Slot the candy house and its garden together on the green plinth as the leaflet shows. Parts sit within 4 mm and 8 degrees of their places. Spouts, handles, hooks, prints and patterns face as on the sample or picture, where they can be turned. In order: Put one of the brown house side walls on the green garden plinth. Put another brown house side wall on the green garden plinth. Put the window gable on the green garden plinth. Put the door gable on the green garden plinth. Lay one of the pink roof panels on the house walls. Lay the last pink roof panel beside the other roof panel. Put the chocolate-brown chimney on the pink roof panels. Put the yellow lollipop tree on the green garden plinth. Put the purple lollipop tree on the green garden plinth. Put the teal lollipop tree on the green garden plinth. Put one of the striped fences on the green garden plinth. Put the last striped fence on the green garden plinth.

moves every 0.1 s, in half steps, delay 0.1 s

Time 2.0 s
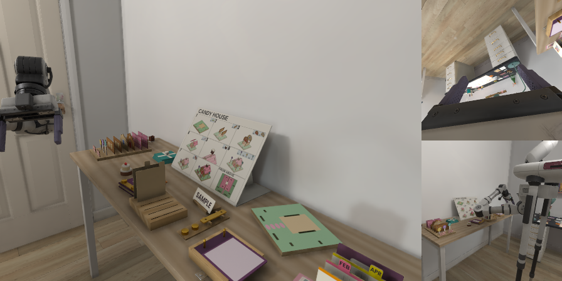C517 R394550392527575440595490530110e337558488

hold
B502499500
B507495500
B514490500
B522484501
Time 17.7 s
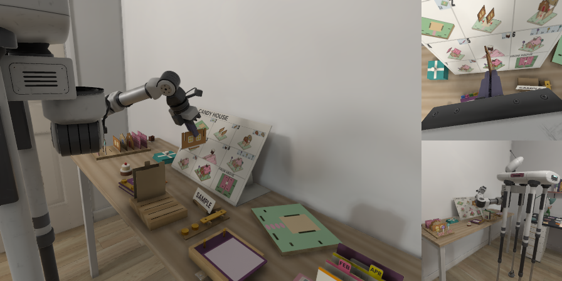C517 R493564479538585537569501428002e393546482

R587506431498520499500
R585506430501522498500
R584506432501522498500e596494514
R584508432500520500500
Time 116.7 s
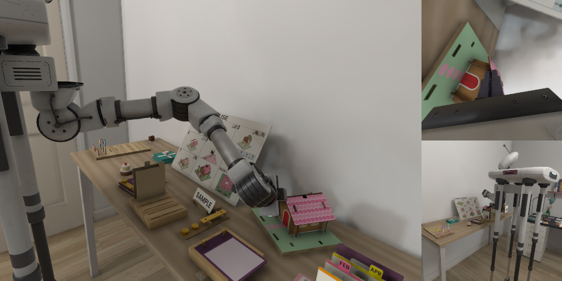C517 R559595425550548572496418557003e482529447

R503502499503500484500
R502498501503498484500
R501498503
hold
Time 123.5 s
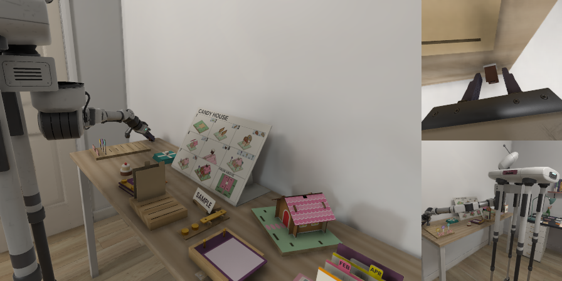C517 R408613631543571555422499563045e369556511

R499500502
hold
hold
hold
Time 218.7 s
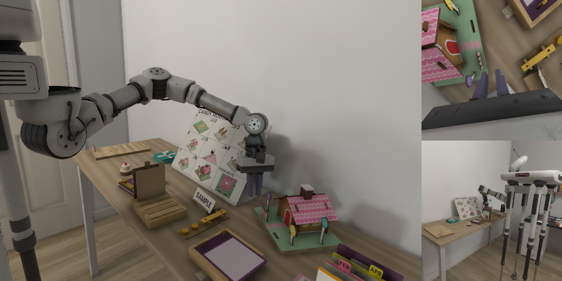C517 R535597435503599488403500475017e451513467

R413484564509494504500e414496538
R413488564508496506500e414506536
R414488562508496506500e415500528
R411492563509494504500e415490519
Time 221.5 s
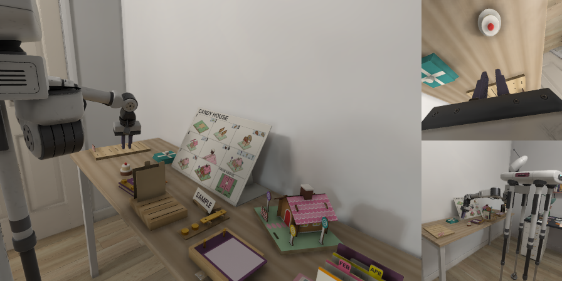C517 R399595529481594527413496450017e348519453

R411506563509496504500
R414506562509496504500
R412506562509494504500
R412508562510494503500
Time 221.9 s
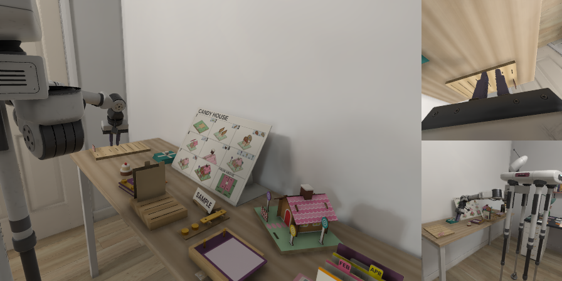C517 R380596542477592532415497447017e345522451

R411510563510494503500
R413510564511494505500
R416510563511496505500
R421512557511496505500
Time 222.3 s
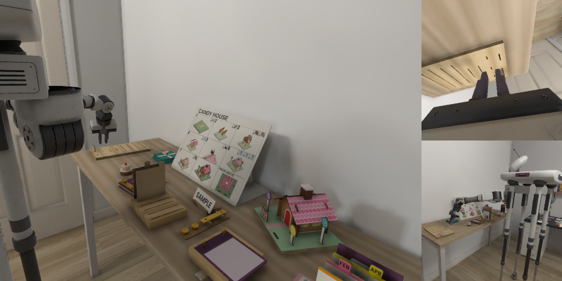C517 R360598556473589537417498444017e345527452

R428514552511494505500
R442514545511494505500
R458516535509494504500
R475518523
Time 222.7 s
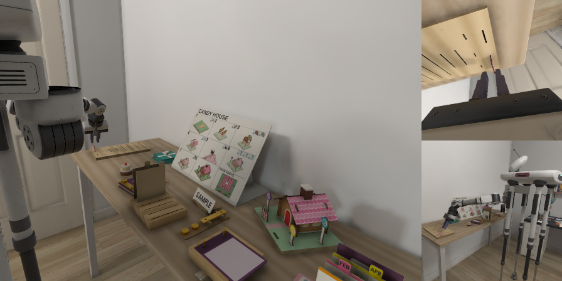C517 R347601565468585542420499440017e347532455

R489518513
R499512506
hold
hold
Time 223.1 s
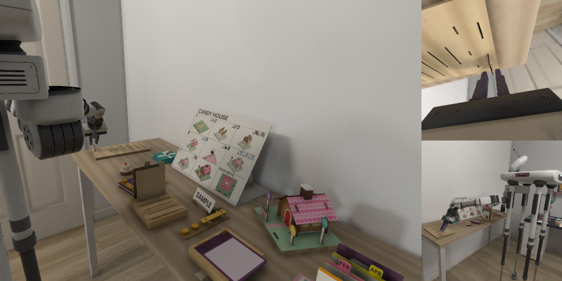C517 R345604567467585542420499440017e348534456

hold
R494516508503500499500
R488530516
R488536516
R490530515
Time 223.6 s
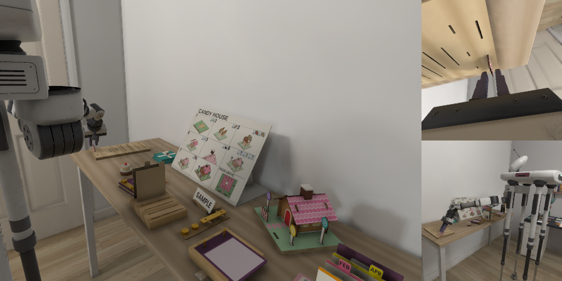C517 R344608569468584543420500440017e349538458

R494518508
R499508502501500498500
R500500500
hold
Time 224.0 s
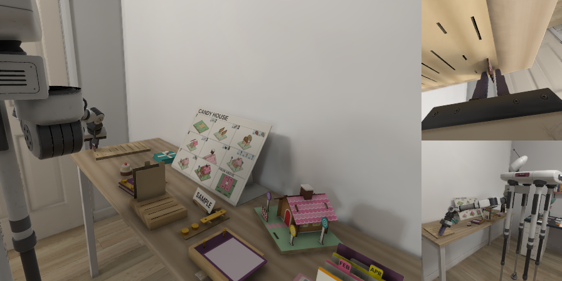C517 R343611570468584544420501440017e350540459

R500500500500500500483
R500500500
hold
hold
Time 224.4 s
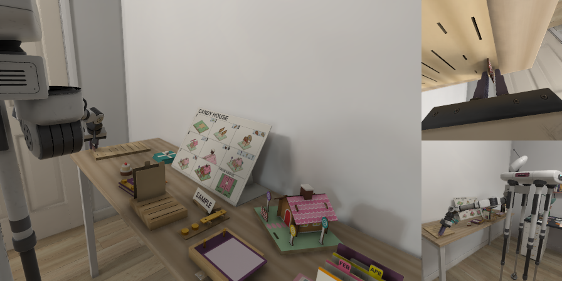C517 R343611570468584544420501440003e350540459

hold
hold
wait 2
R500478500
R504456495
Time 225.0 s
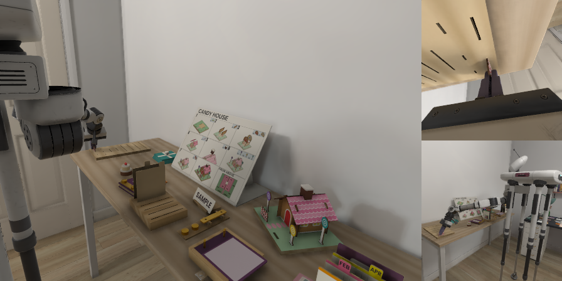C517 R343609570468584544420501440002e350539458

R528452478
R559464457
R576472444
R581476435
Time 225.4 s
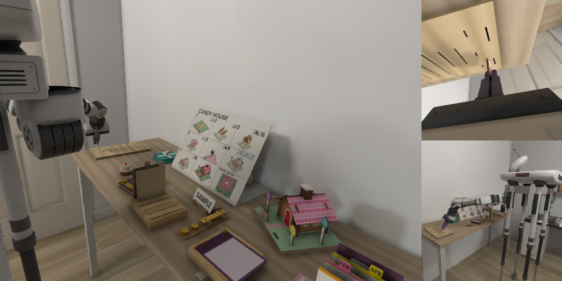C517 R353601563468584544420501440002e346530454

R582478433
R584480434
R584482434
R584482432
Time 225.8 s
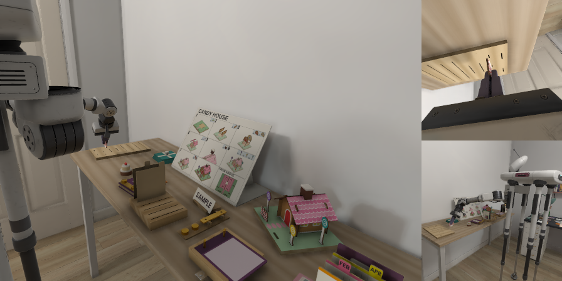C517 R371596549468584544420501440002e344523450

R583484431
R583484431
R584486432
R584486434
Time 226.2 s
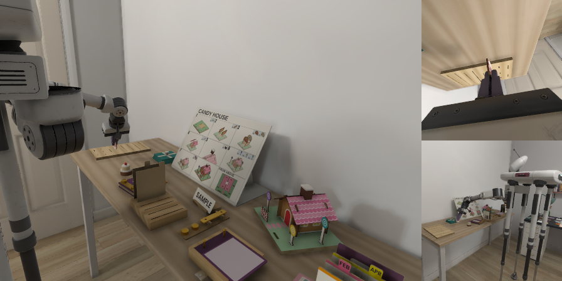C517 R390593534468584544420501440002e346518450

R584486434
R584486432498502499500
R584488432500504500500
R582488433500504500500
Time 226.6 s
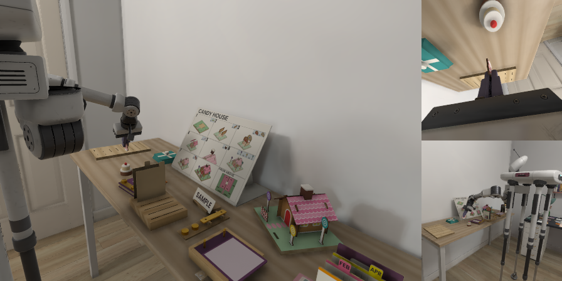C517 R408590520469584544419501441002e351514454

R584488434498504499500
R584488434498504499500
R584490434499506502500
R583490431499506502500
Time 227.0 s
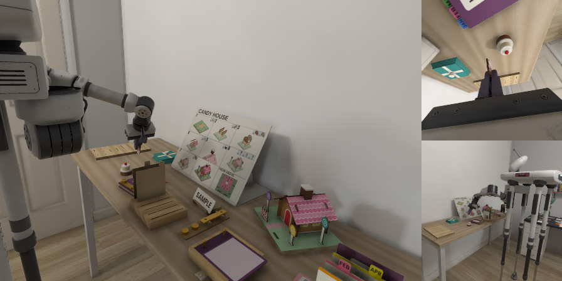C517 R426587506471584545417501444002e360512461

R583490431500506500500
R584492434498506499500
R584492434498506499500
R584492434500506500500
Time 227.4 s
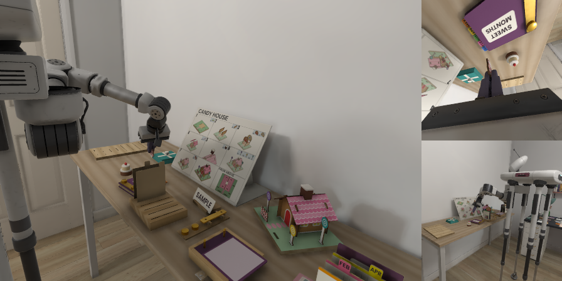C517 R445586491473584546415501448002e375511469

R584492434500508500500
R584494432500508500500
R584496432500508500500
R584496432498508499500
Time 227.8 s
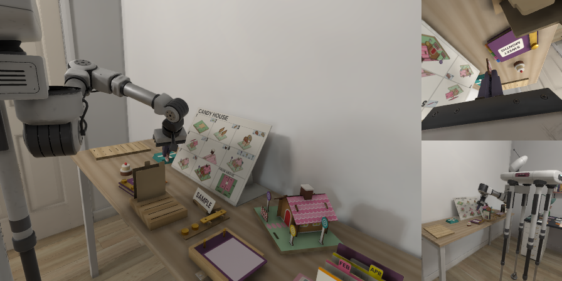C517 R463584477475584548412501453002e396511475

R584496434498506499500
R584496434500508500500
R584498434499508502500
R584498432499508502500
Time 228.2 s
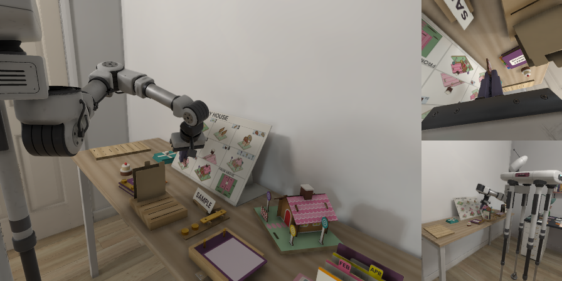C517 R482583463478584549409500458002e419512476

R584500432500508500500
R584500432501510498500
R584502434500510500500
R584504434498508499500
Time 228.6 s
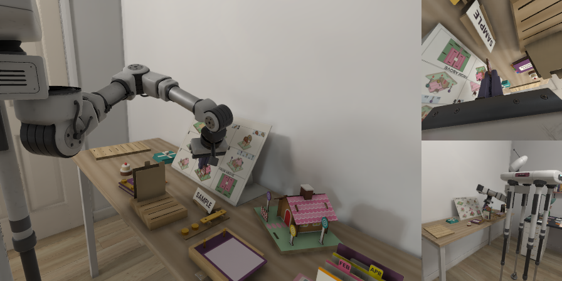C517 R500583448481584551407500464002e442513471

R584506432498508499500
R583506431500510500500e590500448
R582510433500510500500e586490438
R584512434501510498500
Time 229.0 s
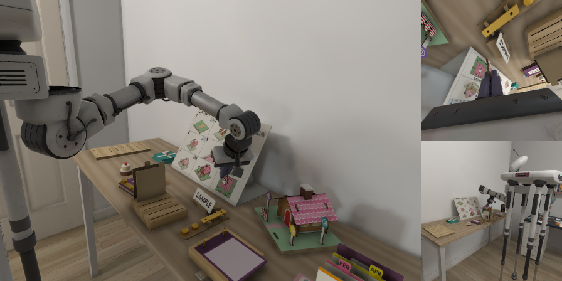C517 R519585434484584551405500470002e462514460

R584514434501510498500
R584518434498510499500
R583526436498510499500
R580532437500508500500
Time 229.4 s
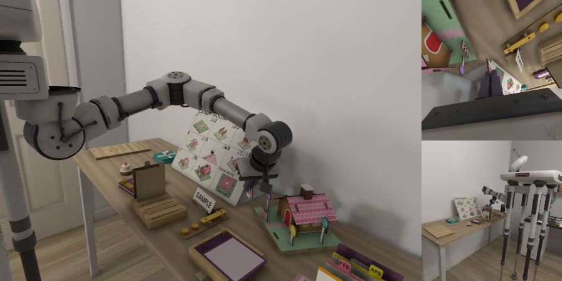C517 R537589420487584552403500477002e479519446

R573542442500506500500
R565552449501506498500
R546558465
R526560479
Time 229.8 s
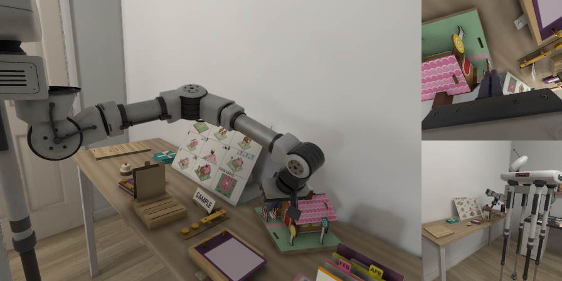C517 R551599409489584553402500480002e490527432

R511548492
R504534497
R502520501
R500510500
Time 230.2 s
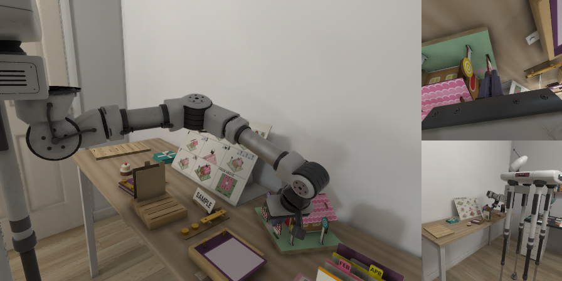C517 R553607408490584553402501480002e492532430

hold
hold
hold
R502506501
R502512501497500501500
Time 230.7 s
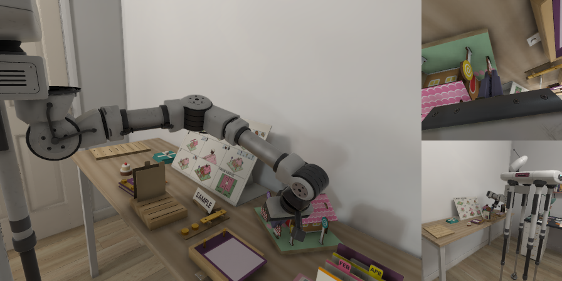C517 R553608408490584553402501480002e492533430

R501514498
R500512500
hold
hold
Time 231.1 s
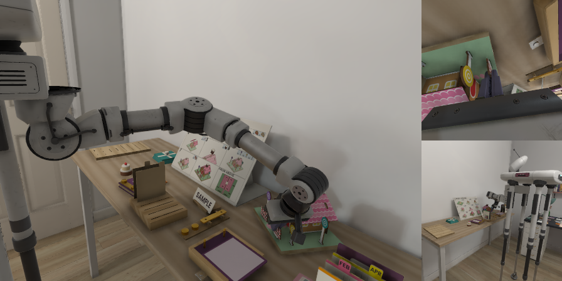C517 R553610408490585552402500480002e492534430

R500502500
hold
R500504500
R500508500
R500514500
R500516500
R500514500
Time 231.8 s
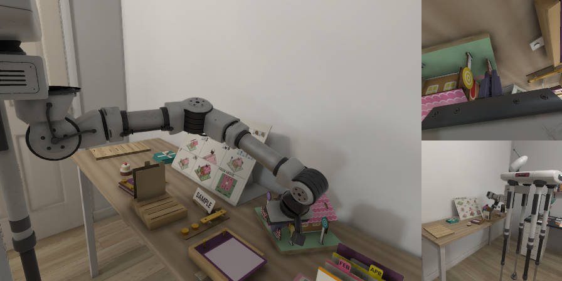C517 R553611408490585552402500480002e492535430

hold
hold
R500508500498502499513
R500504500
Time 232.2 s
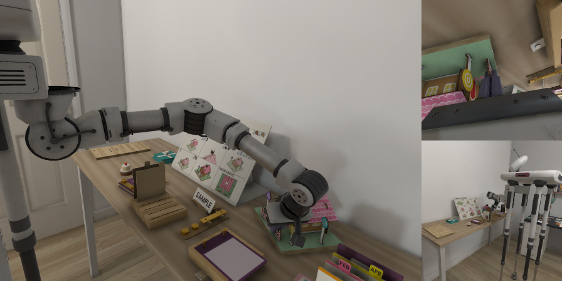C517 R553611408490584553402501480002e492535430

hold
hold
R500498500500500500500
R500498500
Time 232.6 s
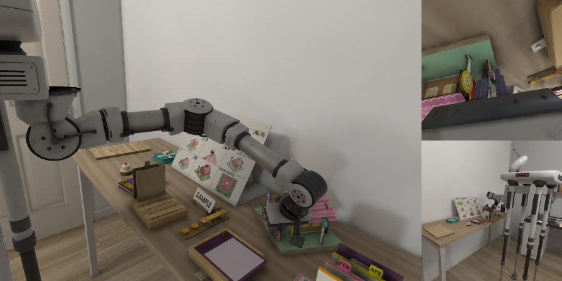C517 R553612408490585552402500481015e492535430

hold
hold
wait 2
R502474496
R503446490
